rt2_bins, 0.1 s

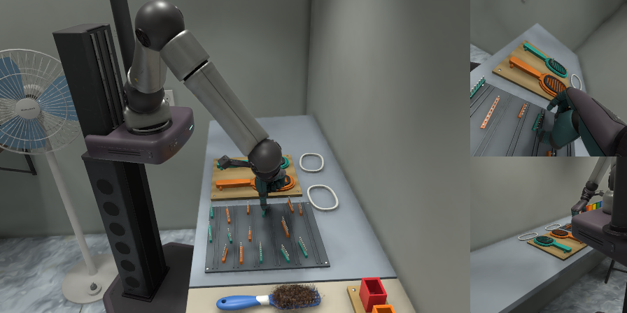R 440 -96 51, 0 0 -100, -9 100 0, 26, tips 15 18 124, 15 76 125, 6 43 74, -10 40 66, -21 40 59. Base. Camera 604 -876 647, -26 83 -49, 96 27 -6

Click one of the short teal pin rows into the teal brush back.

0 127 128 123 128 129 127 186 128 128 128 128 128 128 128 128 128 128 128 128 128 128 128 128 128 128
